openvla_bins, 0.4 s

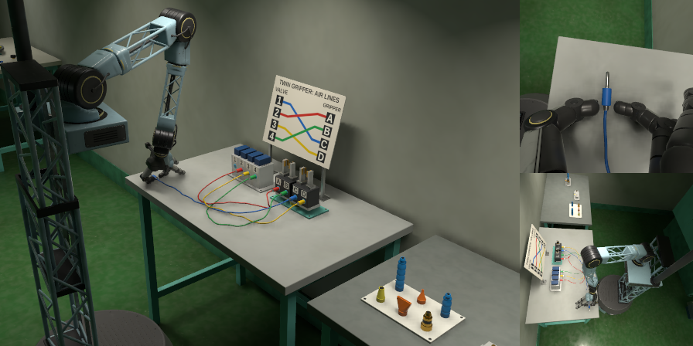R -464 25 2645, -24 61 76, 76 -36 54, 22, tips 0 -23 156, 30 125 157, 0 22 160, -30 122 160. Base. Camera 1116, 0 -91 -41

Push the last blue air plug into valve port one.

128 126 128 128 128 128 32 128 131 128 128 128 128 128 126 128 128 128 128 128 128 128
